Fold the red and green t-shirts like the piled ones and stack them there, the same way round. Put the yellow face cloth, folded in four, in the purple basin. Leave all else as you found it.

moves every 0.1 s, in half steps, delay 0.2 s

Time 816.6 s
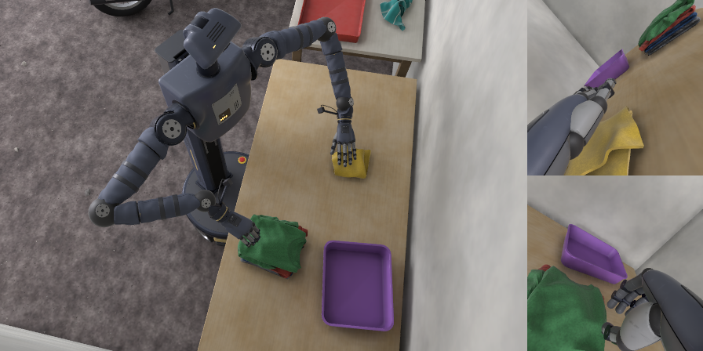C563 R483852371527595485583469454020t515529624i521565626m504565625r487565621l473566609e371799372 L574893474499589455502545589027t556396574i526361602m505347601r483355598l461380589e556810572

L504468509512500500500i500497496
L505474508512500500500
L503480506509500501500
L502488504i500501500
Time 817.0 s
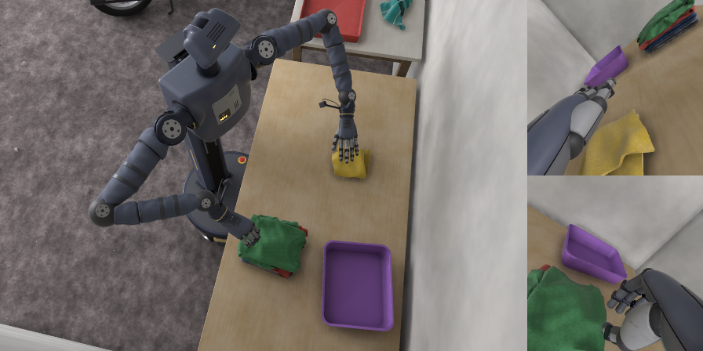C563 R483852370527595485583469454020t515529624i521565626m504565625r487565621l473566609e371799372 L576884476499593464502536593028t556396574i527359601m505347601r483355598l461379588e556802574

Li500497496
hold
hold
hold
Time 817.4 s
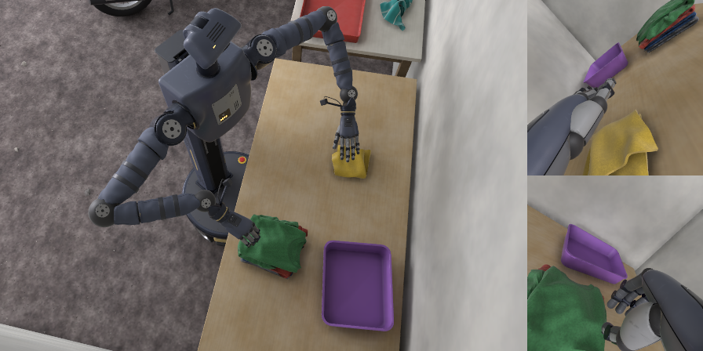C563 R483852370527595485583469454020t515529624i521565626m504565625r487565621l473566609e371799372 L576882477499594467502533594027t556396574i526361603m505347601r483355598l461379588e556799575

L505498496499500497500
L517494491497496494500
L530490485496492491500i500501500
L539486481494488487500i501497496
L550482478493486484500
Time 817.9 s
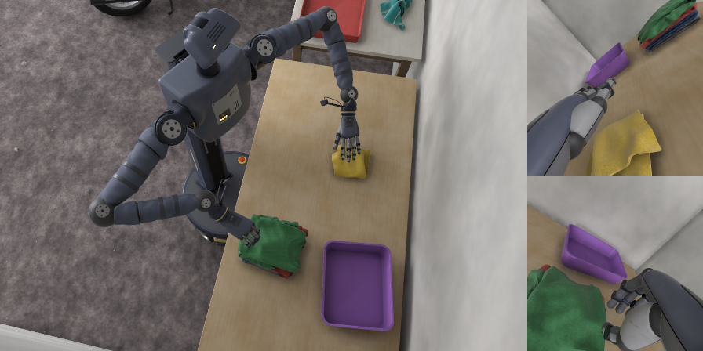C563 R483852370527595485583469454020t515529624i521565626m504565625r487565621l473566609e371799372 L578882476501594466502534594028t556396574i526359601m505347601r483355598l461379588e556799575

L558484481494482483500e506508490
L565482480497478482500e507508488
L569484485502476480500i500501500e506510490
L571488490506476482500i500497496l500501501e507510488
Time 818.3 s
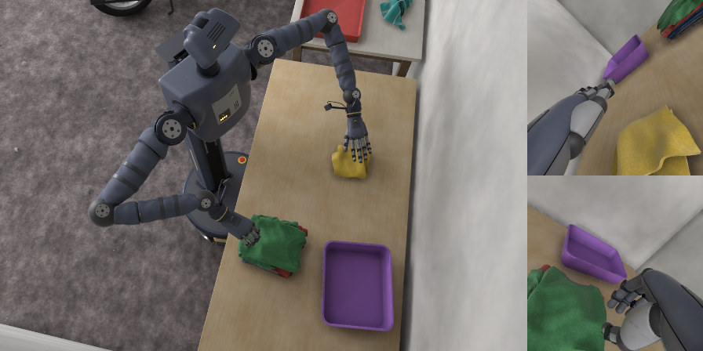C563 R483852370527595485583469454020t515529624i521565626m504565625r487565621l473566609e371799372 L589878472515591462496539592028t556396574i527359601m505347601r483355598l461379588e557801573

L568490498509476484500l500498497e507510488
L561496506514476488500e504516489
L551506512520480493500e505518487
L539512513523484500500e505518487
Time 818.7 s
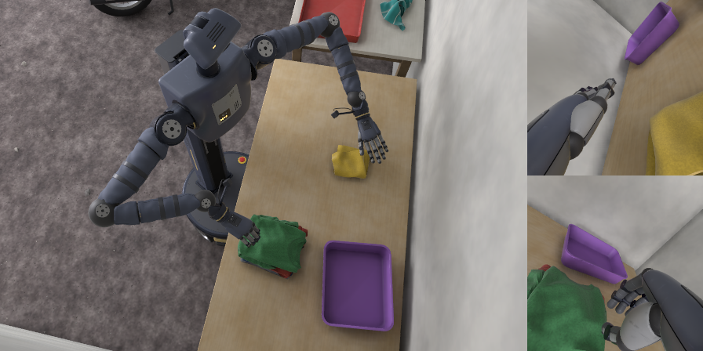C563 R483852370527595485583469454020t515529624i521565626m504565625r487565621l473566609e371799372 L604876470533590470484537592028t556396574i526360601m505347601r483355598l461381590e558803570

L522514513525490505500i500501500e502522489
L507516511526498511500i500497497e504520486
L494514506526504515500l499498497e506518482
L480510498524512519500e506520482
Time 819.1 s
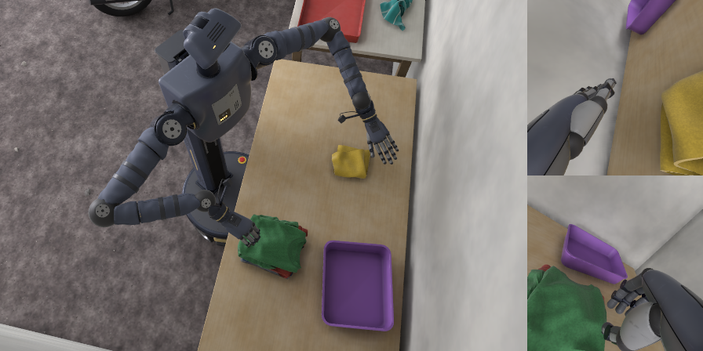C563 R483852370527595485583469454020t515529624i521565626m504565625r487565621l473566609e371799372 L613878473536593489473521594028t556396574i526360601m505347601r483355598l461379588e559807568

L467508492519520523500i500500499e504524481
L460502488512524523500i500500499e503522483
L455496485507528523500i500500499e502518485
L455492485503530523500i501497496e501518487
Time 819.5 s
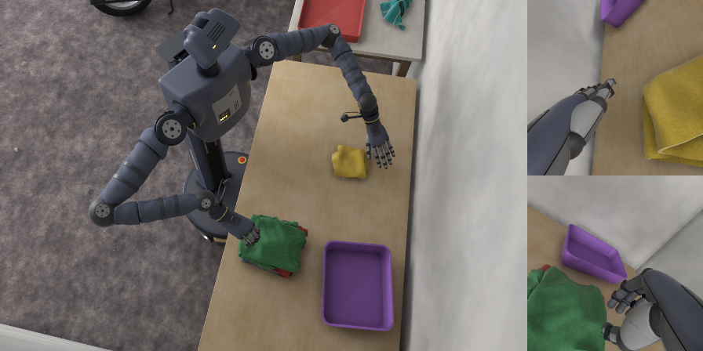C563 R483852371527595485583469454020t515529624i521565626m504565625r487565621l473566609e371799372 L609881474522597504480501598029t556396574i526358599m505347601r483355598l461380588e560812564

L458488485498528520500e502514489
L464486486495524516500e501512491
L469486489496520514500e501510491
L478490494497514510500i500497496e501506494
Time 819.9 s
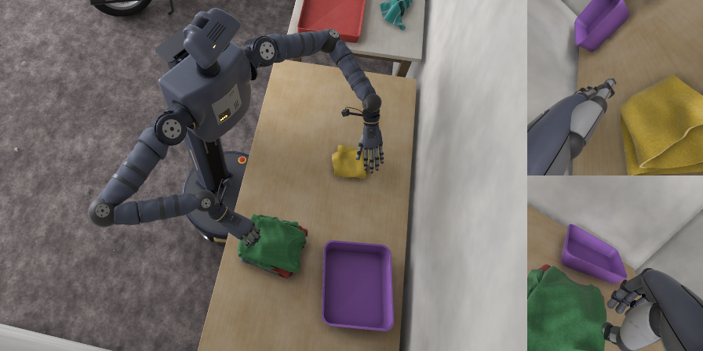C563 R483852370527595485583469454020t515529624i521565626m504565625r487565621l473566609e371799372 L600880471509600504499496600028t556396574i526360601m505347601r483355598l461380588e561815561

L489494496497508505500e499506497
L495498497
hold
hold
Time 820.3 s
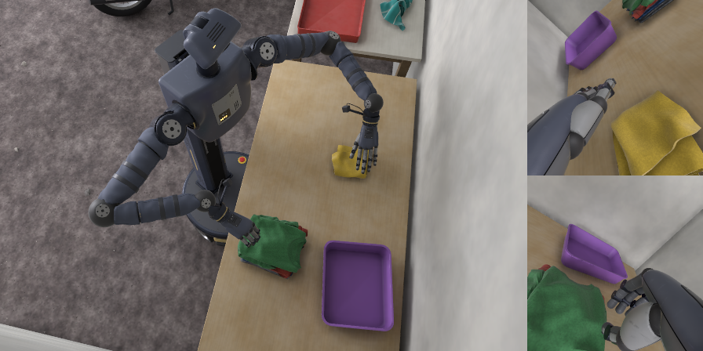C563 R483852371527595485583469454020t515529624i521565626m504565625r487565621l473566609e371799372 L593877469501600500513500599028t556396574i527360601m505347601r483355598l461380588e561817560

Lt501501501i500498497m500500501l500501500
Lt516514508i499504504m499505505r500501501
Lt523541526i497517514m499515513r501508508l501499499
Lt507570542i496528520m499528519r503516514l504503503
Lt466589543i496527516m500537517r504531521l508509508
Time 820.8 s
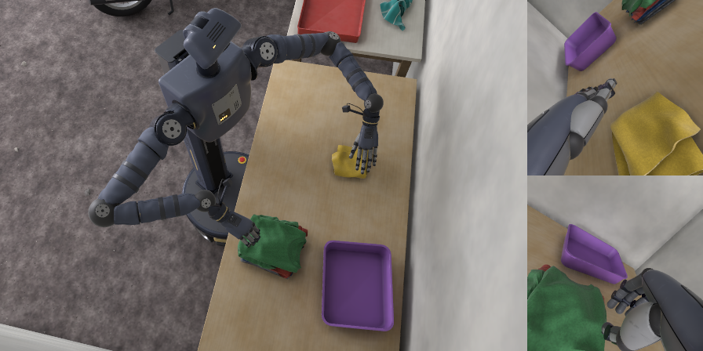C563 R483852370527595485583469454020t515529624i521565626m504565625r487565621l473566609e371799372 L593877469500600500513500599030t559399576i526361602m505347603r483356598l461382591e561817560

Lt444578526m500528511r503523514l509512510
Lt450549508m500517505r502516508
Lt476524497m500508501r501510503l503505504
Lt491509497
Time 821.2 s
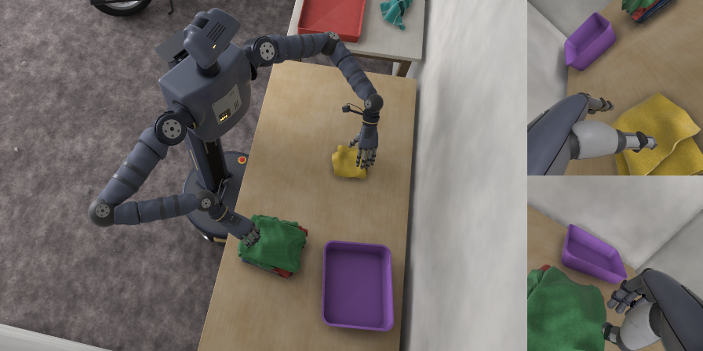C563 R483852370527595485583469454020t515529624i521565626m504565625r487565621l473566609e371799372 L593877469500600500513500599085t544489626i521393624m504386624r486383618l469390598e561817560

Lt494493500i500507501m500509500r500511501l501506504
Lt495484501i500512501m500512500r500514501l501509505
L500502500t497483501i500511500m500512500r500513500l501510505
L500506500t499487500i500507499m500512500r500512500l501510504
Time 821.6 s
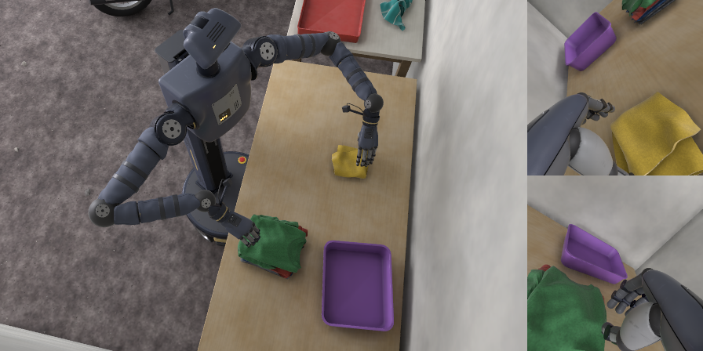C563 R483852370527595485583469454020t515529624i521565626m504565625r487565621l473566609e371799372 L593877469500600500513500599096t518510623i521397625m504395625r487394621l471397603e561817560

L499508502t500488500i500508499m500512500r500512500l501511503
L499508502t500487500i500512500m500512500r500512500l500510501
L500508500t500487500i500512500m500512500r500512500l500512500
L498508499t500490500i500512500m500512500r500512500l500510500
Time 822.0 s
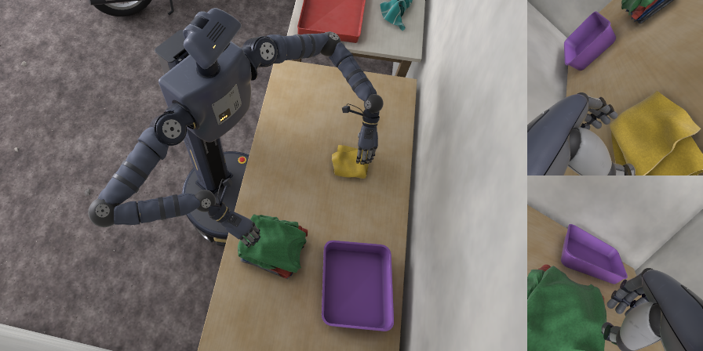C563 R483852370527595485583469454020t515529624i521565626m504565625r487565621l473566609e371799372 L593878469500600500513500599065t515491624i521410625m504411625r487411621l473411609e560817560

L498508499500502500500t500498500i500511500m500511500r500510500l500505500
L500508500t500499500i500505500m500505500r500505500l500505500
L499510502t500501500i500501500m500501500r500503500
L499510502t501490498i500504499m500502499
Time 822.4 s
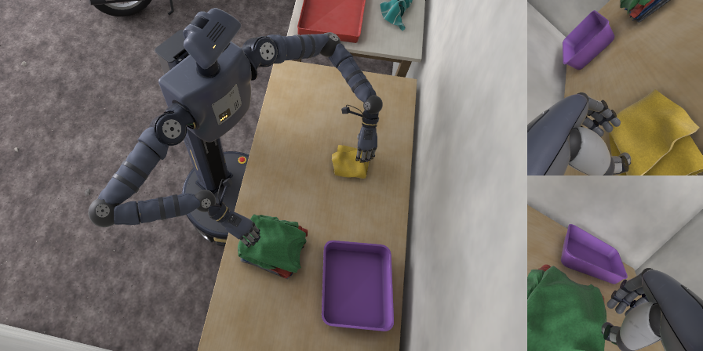C563 R483852370527595485583469454020t515529624i521565626m504565625r487565621l473566609e371799372 L593880469500600500513500599037t515478624i521426625m504426625r487426622l472424609e560818559

L500508500t501500500i500501500m500501500
L500508500t501492498i500506499m500503499
L500508500t499503501i500500501m500501501
L500508500
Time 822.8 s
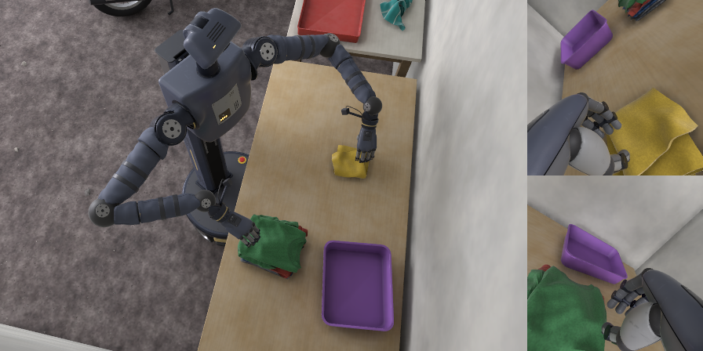C563 R483852371527595485583469454020t515529624i521565626m504565625r487565621l473566609e371799372 L593882469500600500514500599029t516474624i521430625m504429625r487429622l472427609e560819559

L499510502t499504501i500498500
L499510502
L500508500
L500506500m500500499
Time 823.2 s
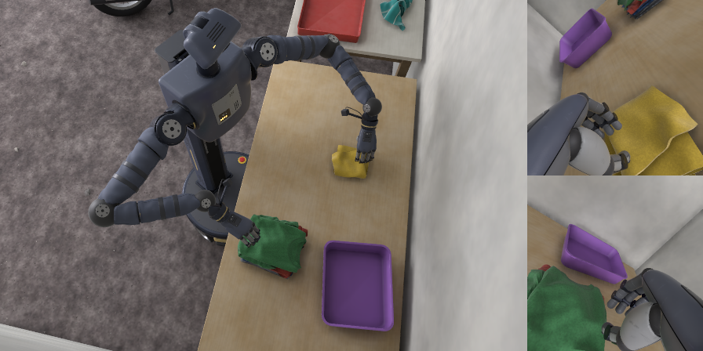C563 R483852370527595485583469454020t515529624i521565626m504565625r487565621l473566609e371799372 L593884469500600500514500599031t515476624i521430626m504430626r487429622l472427609e560820559

L500506500
L500504500
L500502500
hold
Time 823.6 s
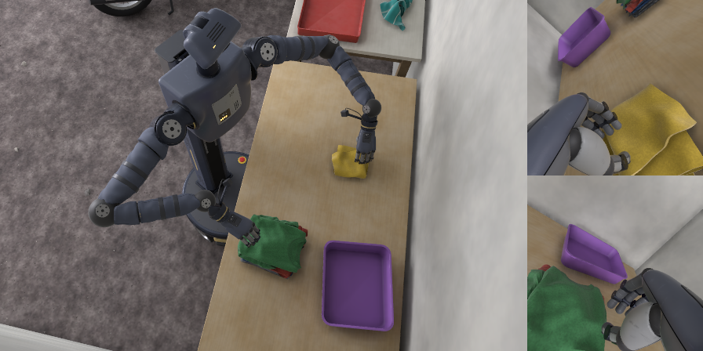C563 R483852370527595485583469454020t515529624i521565626m504565625r487565621l473566609e371799372 L593886469500600500514500599032t515477624i521430625m504430625r487429622l472427609e560820558

hold
L500502500
L497504501497500501500
L497506501
L499508502497500501500
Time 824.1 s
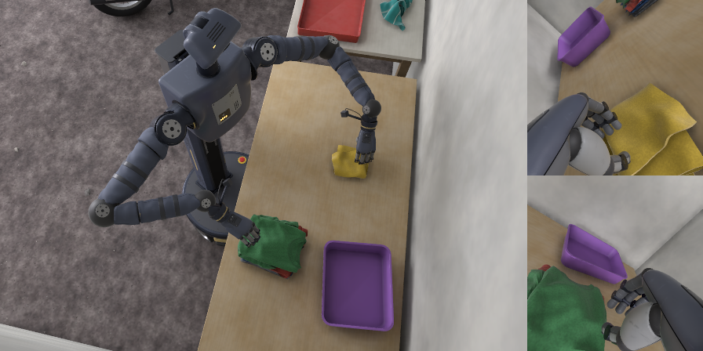C563 R483852370527595485583469454020t515529624i521565626m504565625r487565621l473566609e371799372 L593886469500600500514500599032t515477624i521430625m504430625r487429622l472427609e560821558

L500510500495500501500
L499512502495498501500
L499510502495498501500
L499508502496500500500
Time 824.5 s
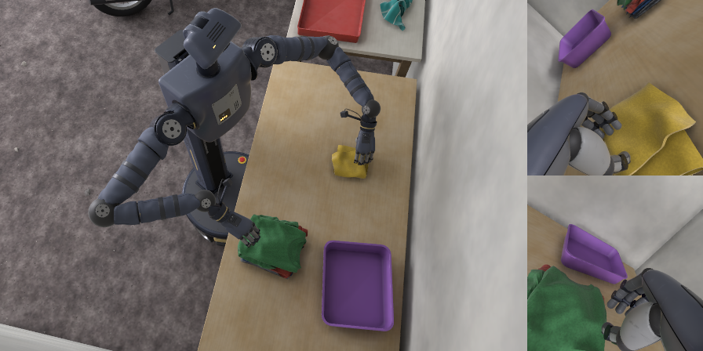C563 R483852370527595485583469454020t515529624i521565626m504565625r487565621l473566609e371799372 L593888469499600497514503599032t515477624i521430625m504430625r487429622l472427609e559822559

L499508502
L500506500497500501500
hold
hold
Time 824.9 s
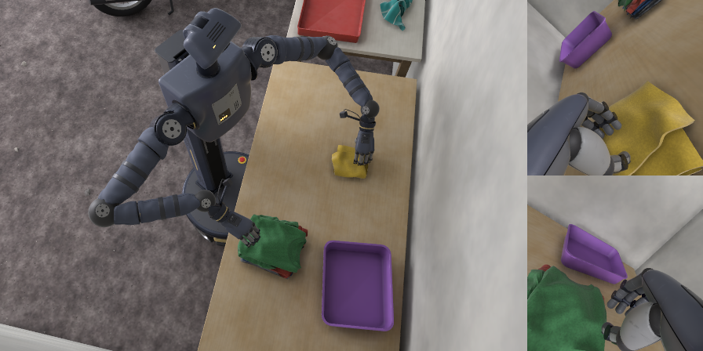C563 R483852371527595485583469454020t515529624i521565626m504565625r487565621l473566609e371799372 L592890469499600494513506599032t515477624i521430625m504430625r487429622l472427609e558823560

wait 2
L504500500
L506498501
L509498501
L511500502500502500500
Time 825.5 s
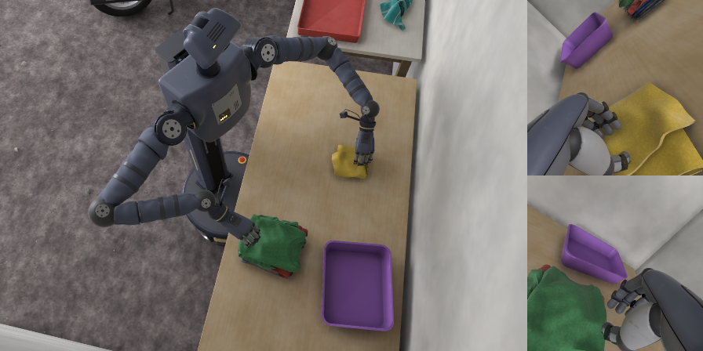C563 R483852370527595485583469454020t515529624i521565626m504565625r487565621l473566609e371799372 L593890469499600493513507599032t515477624i521430625m504430625r487429622l472427609e558823559

L512500503
L512498503
L513498501
L512500503501502498500
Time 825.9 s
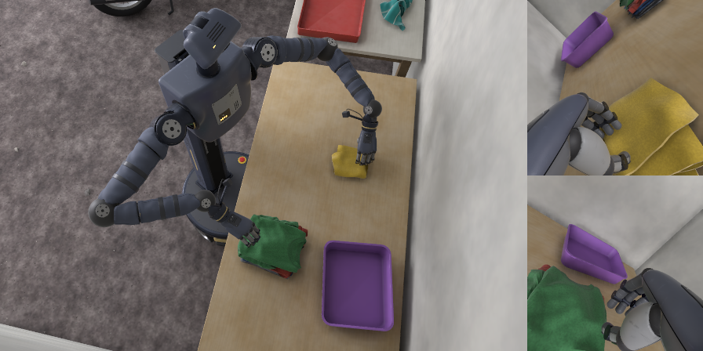C563 R483852370527595485583469454020t515529624i521565626m504565625r487565621l473566609e371799372 L595890469498600493514507599032t515477624i521430625m504430625r487429622l472427609e558824558

L512500503
L511500502
L509500501
L508500502
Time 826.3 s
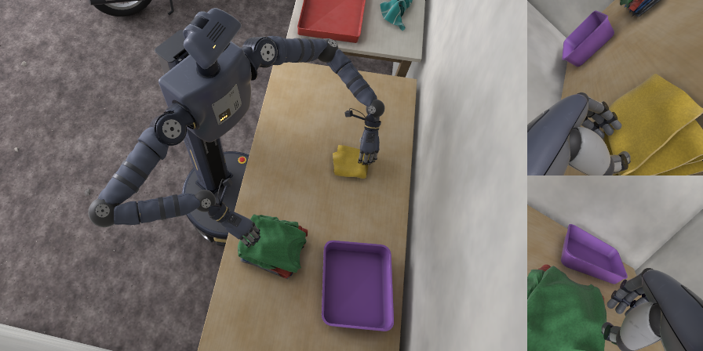C563 R483852370527595485583469454020t515529624i521565626m504565625r487565621l473566609e371799372 L598890470499600493515507599032t515477624i521430625m504430625r487429622l472427609e559824557

L506500501
hold
hold
hold
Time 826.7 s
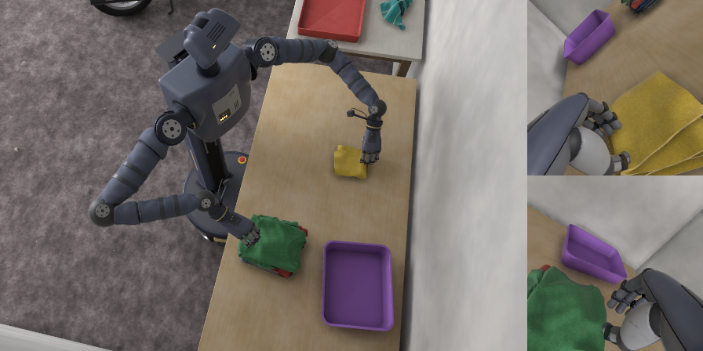C563 R483852370527595485583469454020t515529624i521565626m504565625r487565621l473566609e371799372 L599890470499600493515507599032t515477624i521430625m504430625r487429622l472427609e559824556

hold
L502500501
L503500502
L506500501
L507500500
L507500500
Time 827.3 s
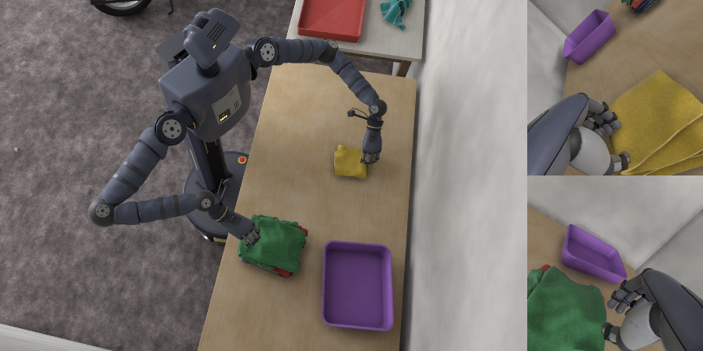C563 R483852370527595485583469454020t515529624i521565626m504565625r487565621l473566609e371799372 L600890470499600494515507599032t515477624i521430625m504430625r487429622l472427609e559824556

L508500502498500499500
hold
L503500502
hold
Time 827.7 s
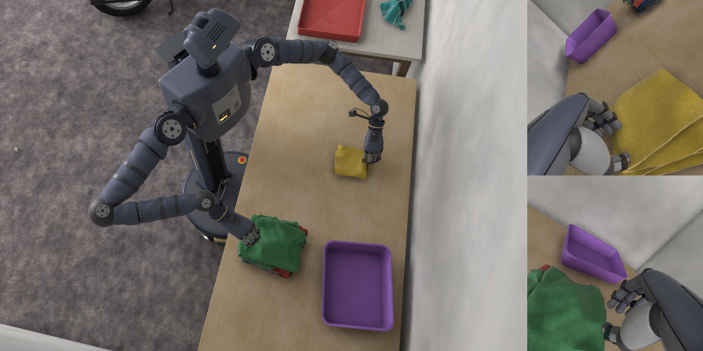C563 R483852370527595485583469454020t515529624i521565626m504565625r487565621l473566609e371799372 L602890470499600493515507599032t515477624i521430625m504430625r487429622l472427609e559825555

L503498499
hold
hold
hold
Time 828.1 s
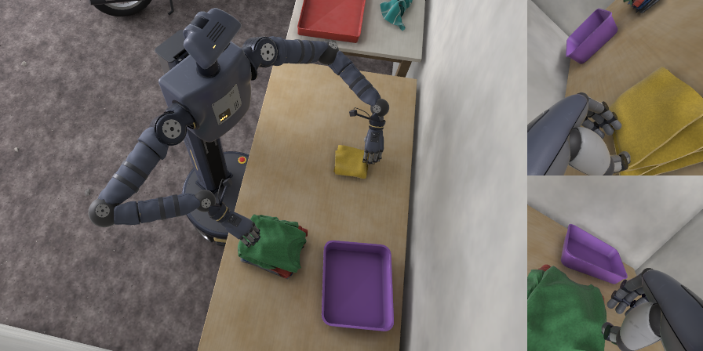C563 R483852370527595485583469454020t515529624i521565626m504565625r487565621l473566609e371799372 L602890470500600493515507599032t515477624i521430625m504430625r487429622l472427609e559825555

L499494502502502501500t500504500i500496500m500496500r500496500l500496500
L500488500
L498480499504500500500
L497474498
L494474494504500500500
